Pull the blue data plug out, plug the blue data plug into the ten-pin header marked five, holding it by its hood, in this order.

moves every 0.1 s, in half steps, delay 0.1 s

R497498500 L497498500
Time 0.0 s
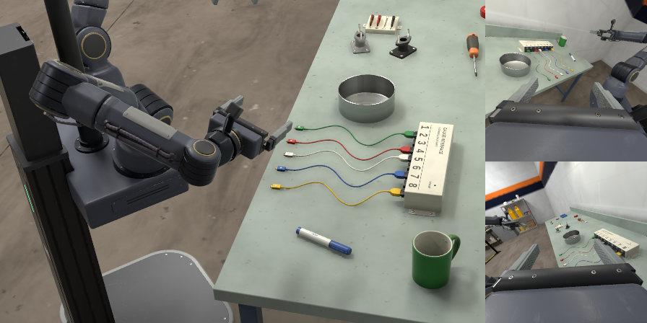C538 R488734597552513584581523446110e390700578 L470743744535531411415472457110e386687770

Re506492505
Re517478514
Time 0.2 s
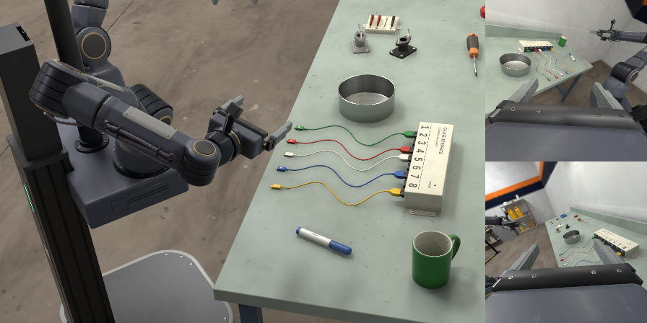C538 R488734597552513584581523446110e390700578 L470743744535531411415472456110e386687770

Re525470520 L499500502
R503504503500502503460e526470522
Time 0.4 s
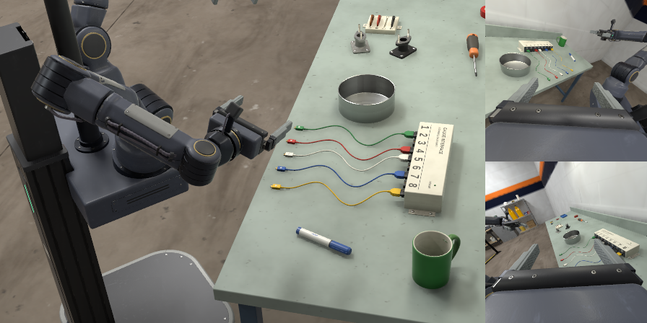C538 R488734597552513584581523446110e392697580 L470743744535531411415472456110e386687770

R512510510500504510460
R523518519500508518460
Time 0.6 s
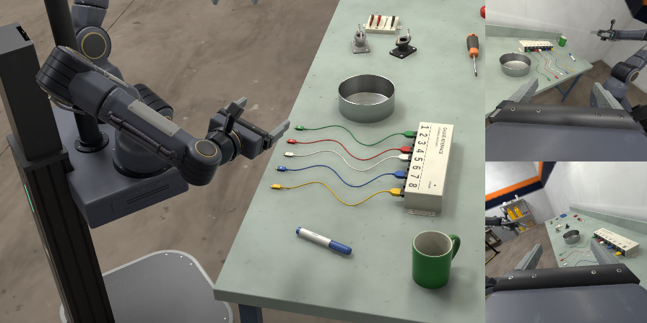C538 R488735597553514584580524445089e394694582 L470743744535531411415472456110e386687770

R532528527500512528460
R541534532499516533462
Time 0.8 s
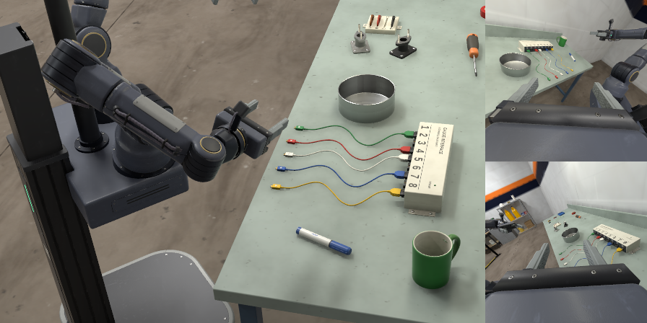C538 R491737600554518582576531443060e397692584 L470743744535531411415472456110e386687770

R544536534496518533500
R546538533495518532500
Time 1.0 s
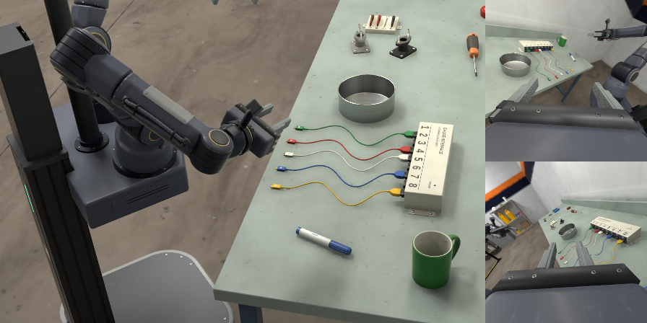C538 R496741603556525579568539438031e402688587 L470743744535531412415472456110e386687770

R547542534495518532500
R552544535495520532500
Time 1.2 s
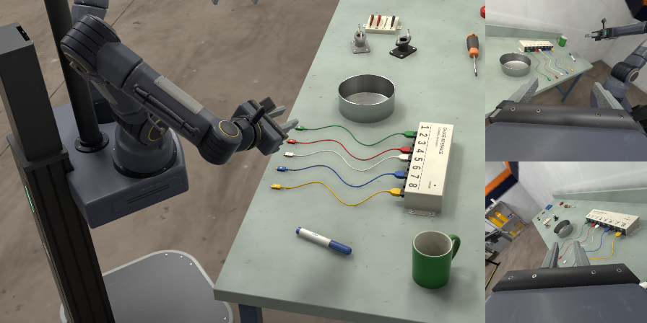C538 R501745607558534574559546434029e407684592 L470743744535531411415472456110e386687770

R555546537493522531500
R556548539490522528500
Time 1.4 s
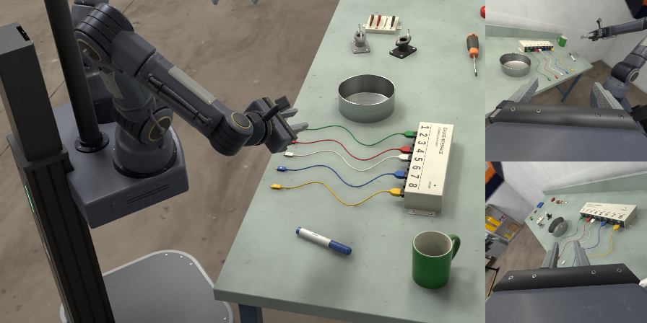C538 R507750610559542569548551429029e413681596 L470743744535531412415472456110e386687770

R559550538488522527500
R560554537487524525500e591482588
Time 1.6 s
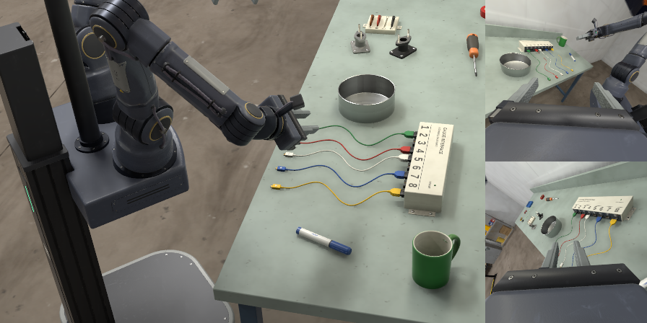C538 R513755615559550563537552423029e421678602 L470743744535531412415472456110e386687770

R563558537484524523500e586490587
R566560533481524520500e579500581
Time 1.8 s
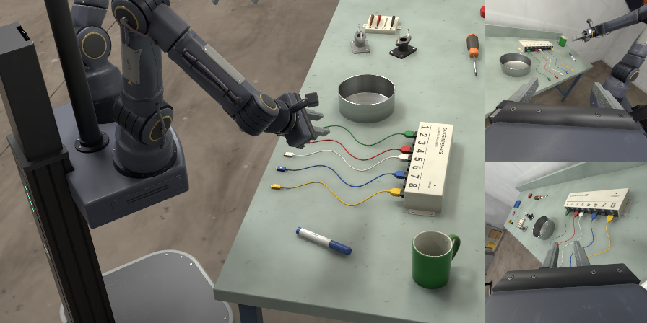C538 R520761619559559555526551418029e430676612 L471743744535531412415472456110e386687770

R566556533479524516500e572506583
R565556531476526514500e568514587
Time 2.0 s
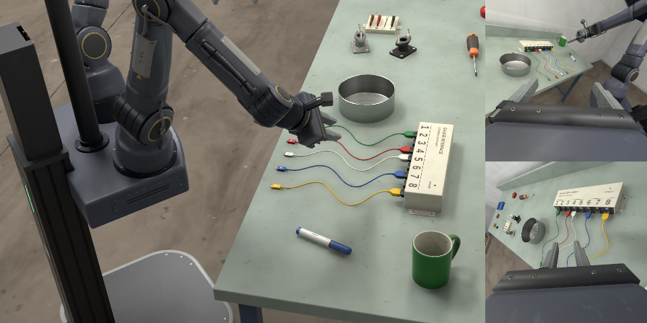C538 R527768622558567546515547413029e439676621 L471743744535531412415472456110e386687770

R564556527473524511500e567520592
R565556522471524507500e567530594
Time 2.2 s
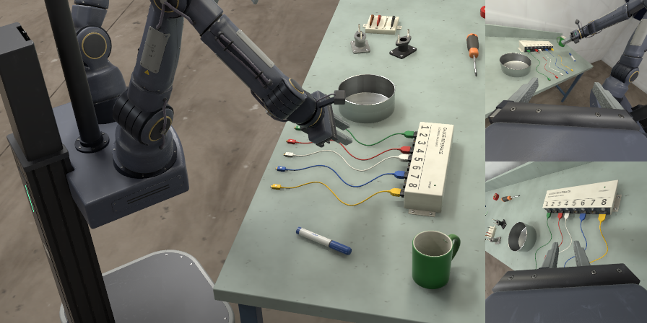C538 R534774625558573534504539408029e447677629 L470743744535531412415472456110e386687770

R566558518471524504500
R565558515470524501500
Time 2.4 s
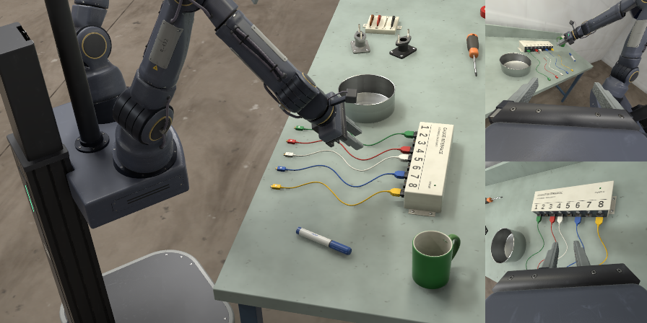C538 R541781628559578521496529405029e454680639 L470743744535531412415472456110e386687770

R565558507468522497500
R561556501471522494500
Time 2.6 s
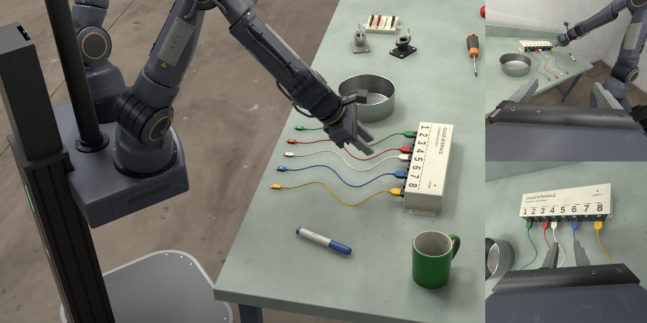C538 R548787629559580508487519403029e461685649 L470743744535531412415472456110e386687770

R552550494475520492500e550564572
R543542489479518493500e542562563
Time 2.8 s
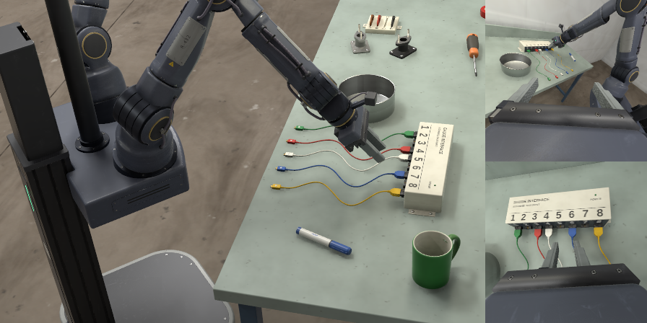C538 R554794629561579495480510403029e467692657 L470743744535531412415472456110e386687770

R533530488484512494500e531548541
R520518491489508494500e519532521
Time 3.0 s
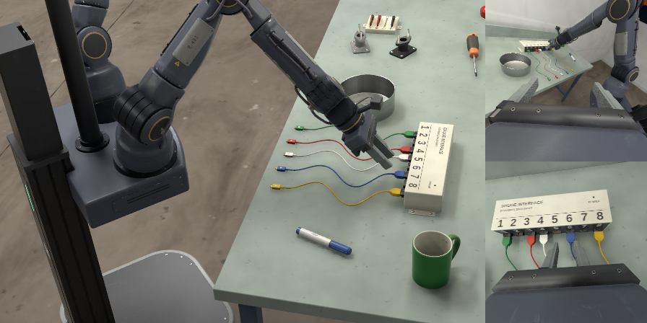C538 R558798628562577486474503403029e471698664 L470743744535531411415472456110e386687770

R509508495
R503502497498502499500
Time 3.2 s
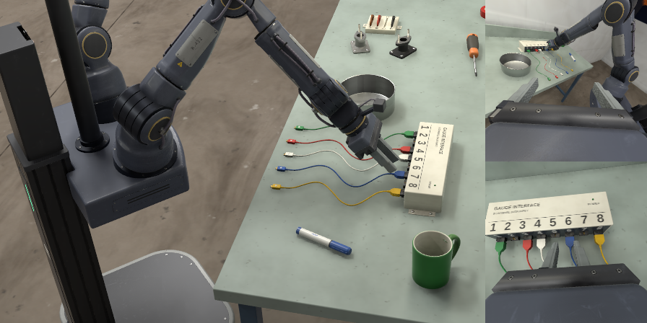C538 R560800627563576482472500404029e473702666 L470743744535531411415472456110e386687770

hold
hold
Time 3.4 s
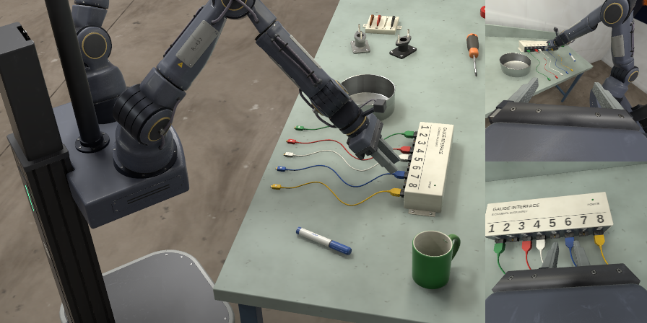C538 R561800627563576481472500404029e474702667 L470743744535531411415472456110e386687770

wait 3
R496498499
hold
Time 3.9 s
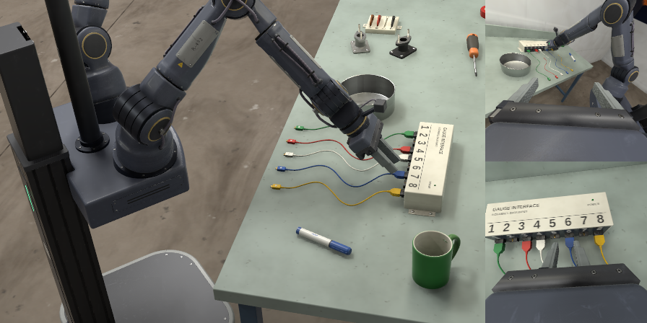C538 R561800627563576481472500404029e474702667 L470743744535531411415472456110e386687770

hold
hold
R494510492
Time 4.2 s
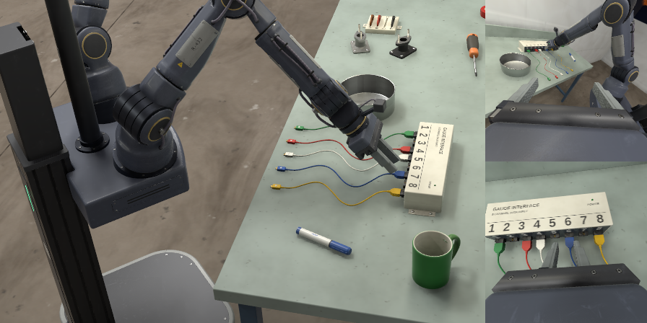C538 R560800627563576481472500404029e474702667 L470743744535531411415472456110e386687770

R491522485
R500526484
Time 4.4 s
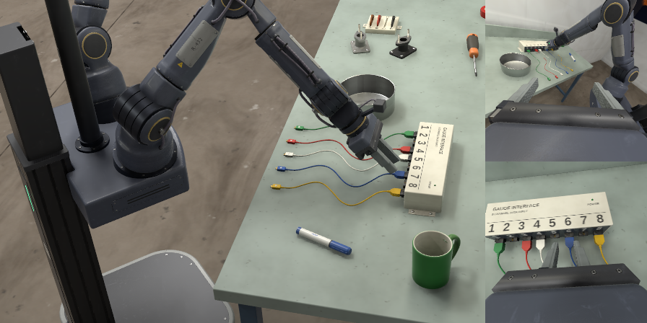C538 R560800626563576481472500404029e474702666 L470743744535531411415472457110e386687770

R513522490
R516516493
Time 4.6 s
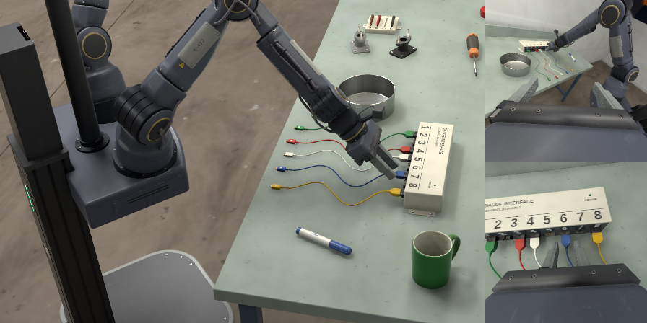C538 R560803625563576481471500404029e476705667 L470743744535531411415472456110e386687770

R512510495
hold
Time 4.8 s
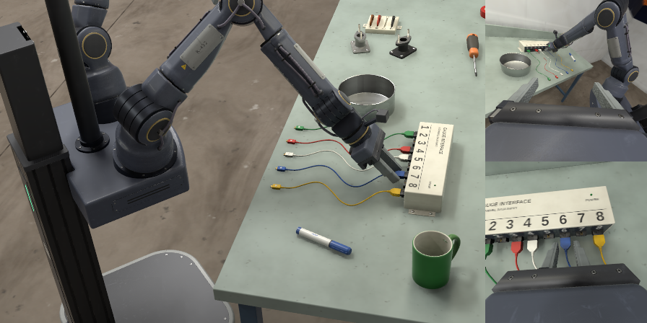C538 R562805624563576481472500404029e478707666 L470743744535531411415472456110e386687770

hold
hold
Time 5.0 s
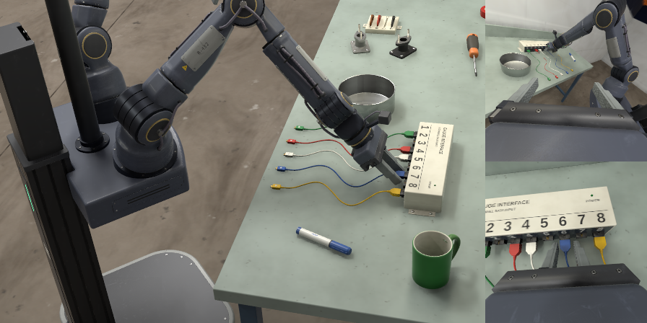C538 R563806624563576481471500404029e478708666 L470743744535531411415472456110e386687770

R498498499498500499471
hold
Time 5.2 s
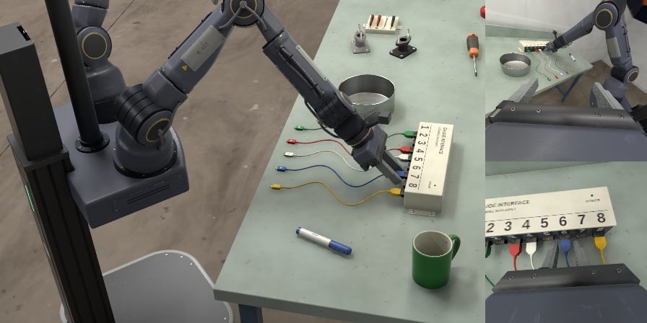C538 R563806624563576481472500404029e478708666 L470743744535531411415472456110e386687770

hold
hold
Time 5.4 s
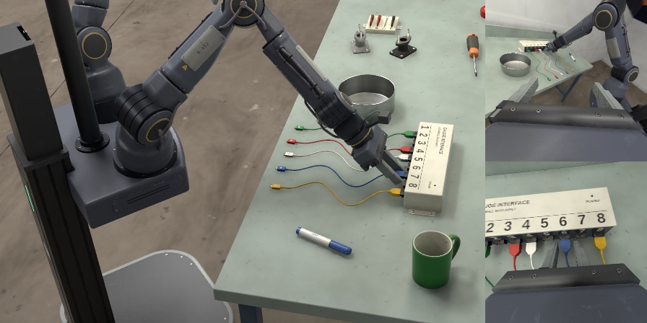C538 R563806624563575481472499404029e478708667 L470743744535531411415472456110e386687770

hold
hold
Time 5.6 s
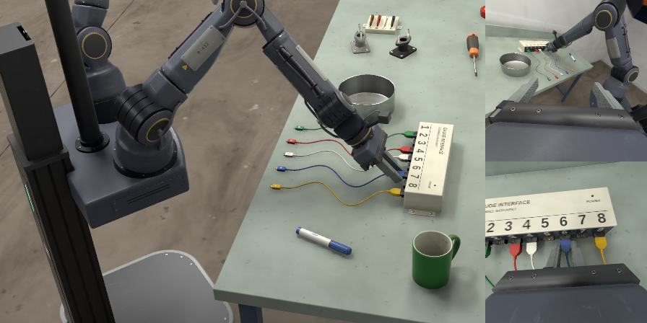C538 R563806624563575481472500404019e478708667 L470743744535531411415472456110e386687770

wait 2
R492498501
R486498501
R478498505
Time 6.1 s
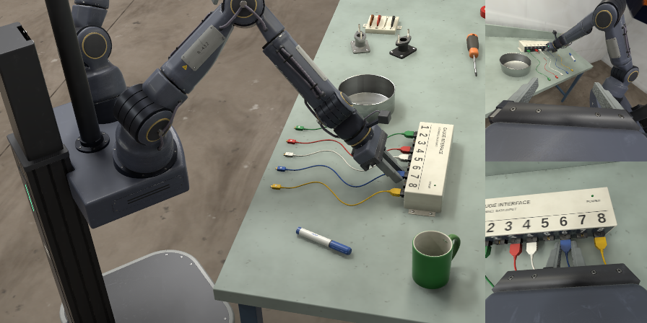C538 R563806624563575481472500404019e478708667 L471743744535531411415472456110e386687770

R470498509
R473498517
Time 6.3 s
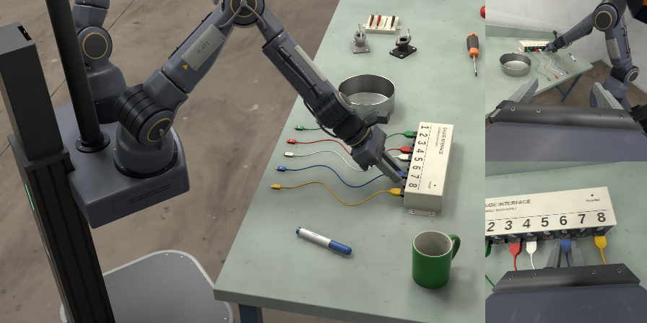C538 R562806624563575481472500404019e478708669 L471743744535531411415471456110e386687770

R488500527
R502502533
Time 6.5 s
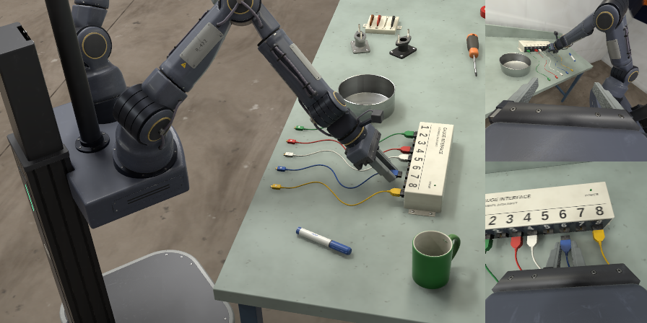C538 R559806626563575481471500404019e476708671 L470743744535531411415472457110e386687770

R508500535
R511498525
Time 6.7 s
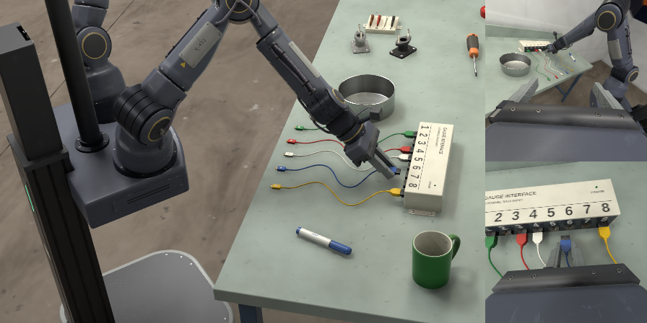C538 R559806629563575481471499404019e475707672 L470743744535531411415472456110e386687770

R511498515
R510498503
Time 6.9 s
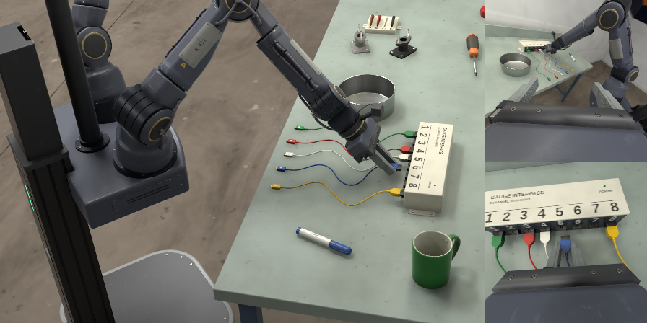C538 R560806632563575481472499404019e475706670 L470743744535531411415472457110e386687770

R508498499
hold
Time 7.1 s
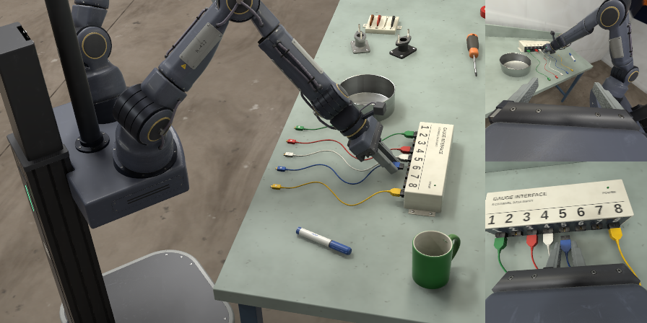C538 R562806633563575481471499404019e476705668 L470743744535531411415472456110e386687770

hold
hold
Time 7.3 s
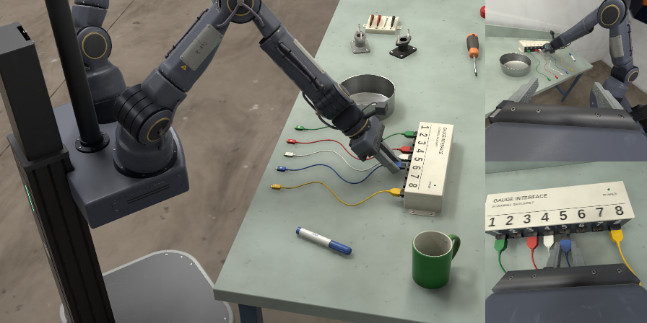C538 R563806633563575481471499404019e476705666 L470743744535531411415472456110e386687770

hold
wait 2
R496500499
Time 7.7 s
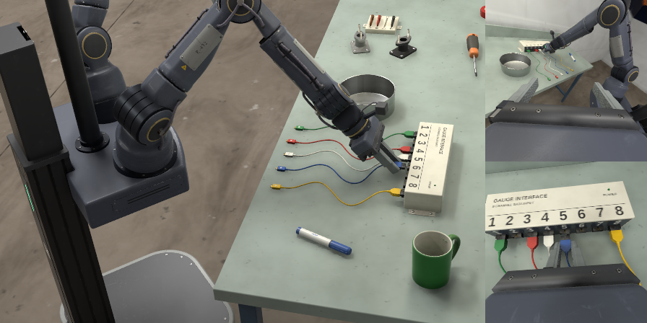C538 R562806633563575481472500404019e476705666 L470743744535531411415472456110e386687770

hold
hold
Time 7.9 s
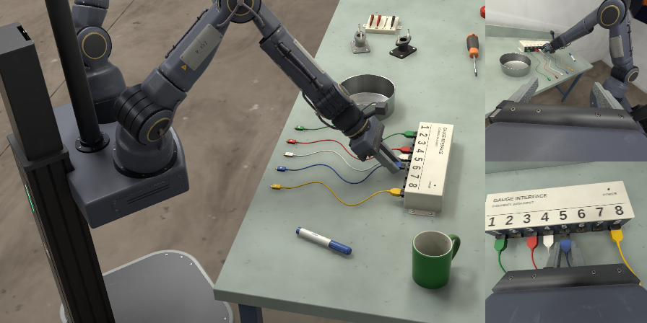C538 R562806633563575481472500404019e476705667 L470743744535531411415472456110e386687770

R498500499
hold
R500500497
R503498497
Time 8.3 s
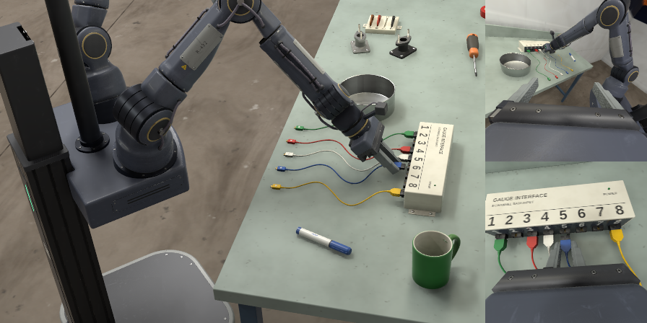C538 R562806633563575481472499404019e476705667 L470743744535531411415472456110e386687770

R505498497e506500487
R507498498e508502491
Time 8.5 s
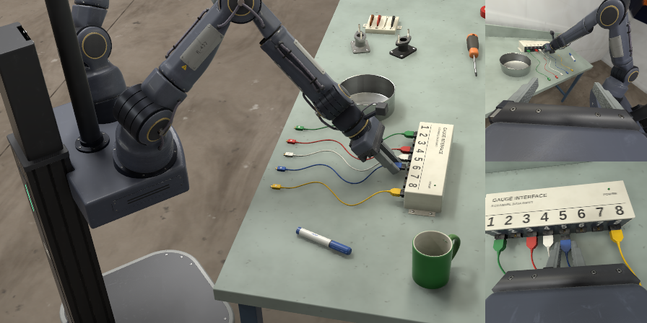C538 R563806632563575481472499404019e476705666 L470743744535531411415472456110e386687770

R507500498e507506495
R509500495e508508499
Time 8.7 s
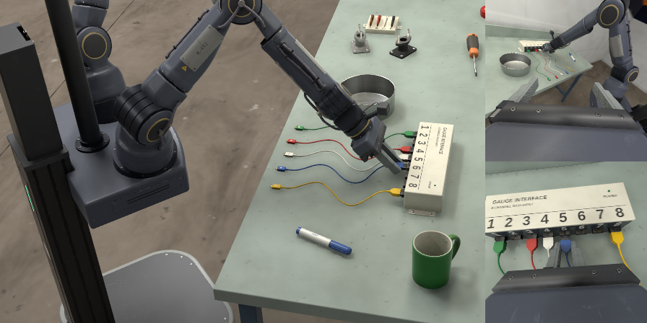C538 R564806632563575481471499404019e477705665 L470743744535531411415472456110e386687770

R512500495e507512504
R514500493
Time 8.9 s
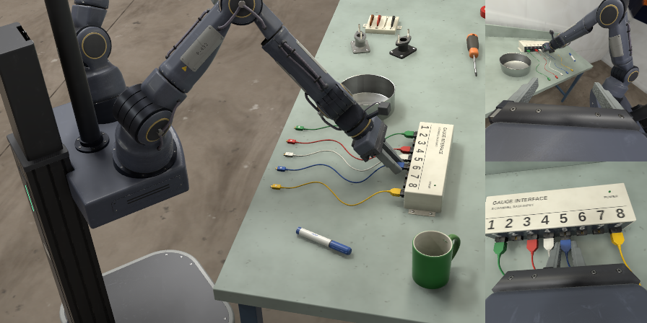C538 R564806632563575481472499404019e477705665 L470743744535531411415472457110e386687770

R518500491
R520500491
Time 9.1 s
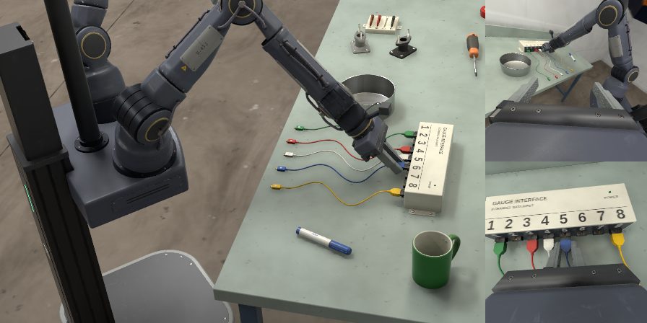C538 R564806632563576481472500404019e477706665 L470743744535531411415472456110e386687770

R520500491
hold
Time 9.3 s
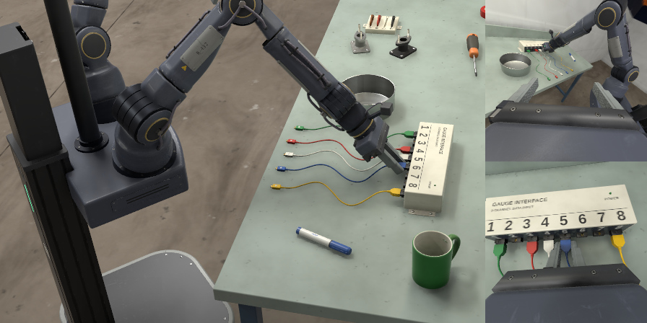C538 R565806632562576481472500404019e478707667 L470743744535531411415472457110e386687770

hold
R505500497
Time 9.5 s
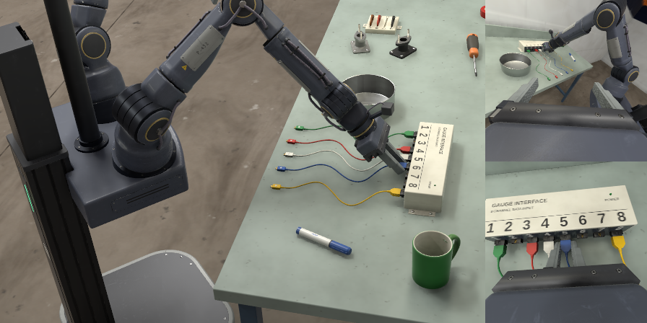C538 R565806632562576481472499404019e478708667 L470743744535531411415472457110e386687770

R497500497e499492492
R496500499e498498499
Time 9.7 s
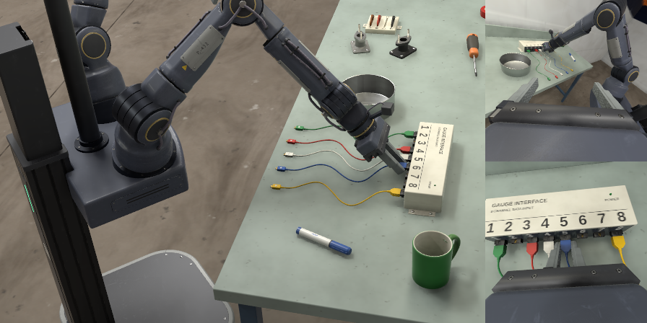C538 R565806632562576481472499404019e478707667 L470743744535531411415472457110e386687770

Re500506510
hold
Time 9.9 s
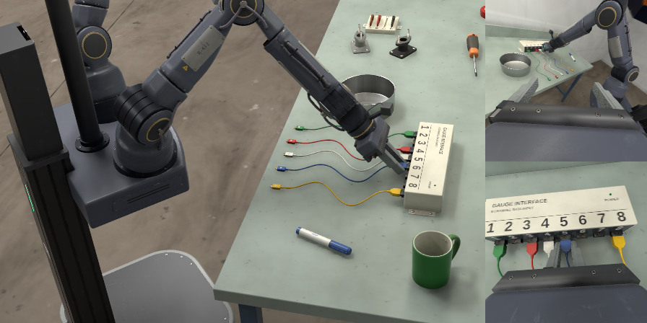C538 R565806632563575481472500404019e478707666 L471743744535531411415472457110e386687770

hold
hold
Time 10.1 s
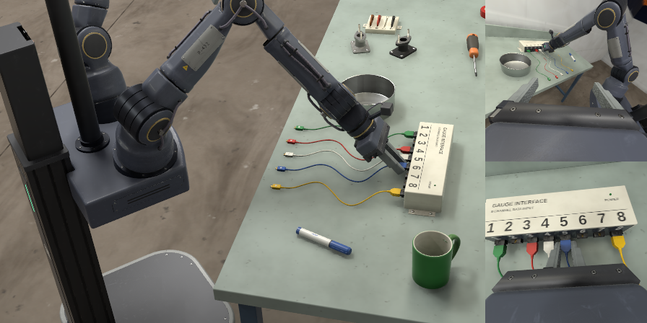C538 R565806632563575481472500404019e478707667 L471743744535531411415472456110e386687770

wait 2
R496500499500500500510
R496500499500500500503
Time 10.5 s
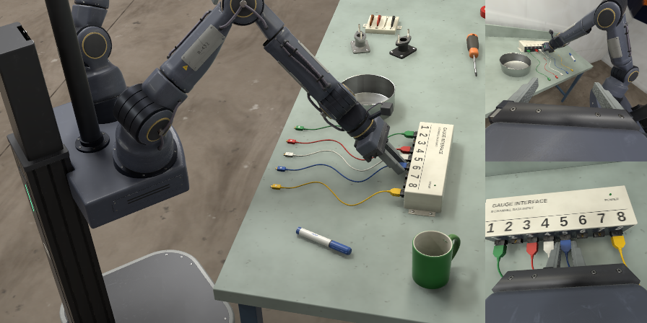C538 R565806632563575481472500404019e477707667 L470743744535531411415472456110e386687770

hold
hold
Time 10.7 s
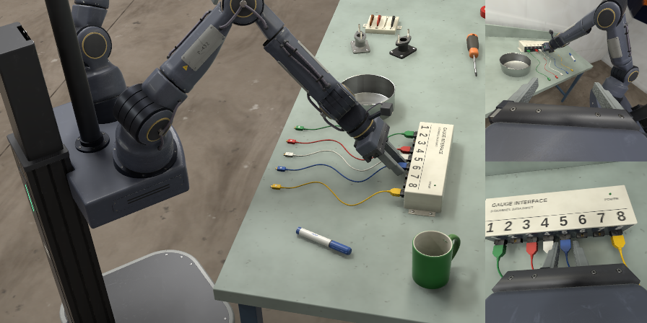C538 R565806632563575481471499404028e477707667 L470743744535531411415472456110e386687770

R497498500
hold
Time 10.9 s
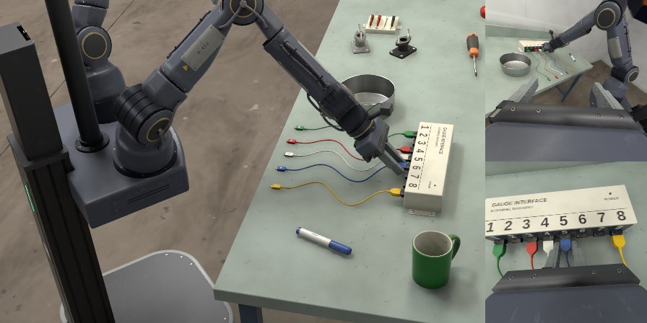C538 R565806632563575481472499404022e477707667 L470743744535531411415472456110e386687770

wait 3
R490490500
R482480503
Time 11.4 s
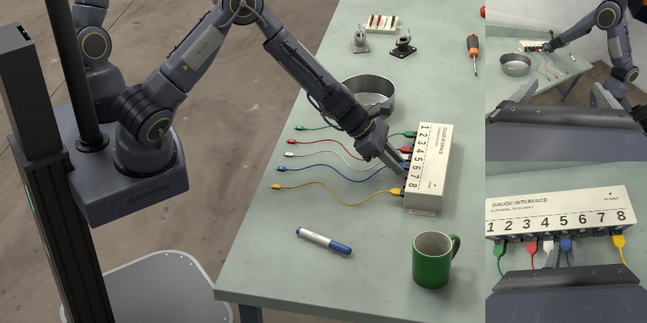C538 R565806632563575481472499404022e477707667 L470743744535531411415472456110e386687770

R470466509
R458452510
